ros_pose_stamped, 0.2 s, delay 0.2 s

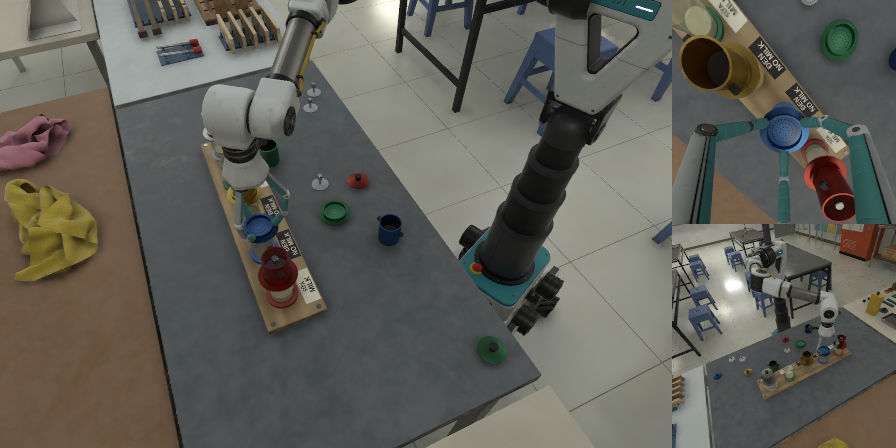R 691 -350 119, 0 0 -100, 6 100 0, 54, tips 0 -33 199, 29 17 199, -29 17 199. Base. Camera 998 184 860, -44 -44 -78, -69 73 -2
pose: {position: {x: 0.6909, y: -0.3496, z: 0.1190}, orientation: {x: 0.028, y: 1.000, z: 0.000, w: 0.001}}
gripper: {position: 0.0541}
thumb: {thumb_x: 0.0000, thumb_y: -0.0332, thumb_z: 0.1992}
index: {index_x: 0.0294, index_y: 0.0172, index_z: 0.1991}
middle: {middle_x: -0.0287, middle_y: 0.0165, middle_z: 0.1992}
base: {forward: 0.0000, left: 0.0000, turn_left: 0.000}

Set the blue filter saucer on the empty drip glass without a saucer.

pose: {position: {x: 0.6909, y: -0.3494, z: 0.1110}, orientation: {x: 0.028, y: 1.000, z: 0.000, w: 0.001}}
gripper: {position: 0.0392}
thumb: {thumb_x: 0.0000, thumb_y: -0.0256, thumb_z: 0.1980}
index: {index_x: 0.0193, index_y: 0.0104, index_z: 0.1973}
middle: {middle_x: -0.0193, middle_y: 0.0111, middle_z: 0.1972}
base: {forward: -0.0002, left: 0.0000, turn_left: 0.000}
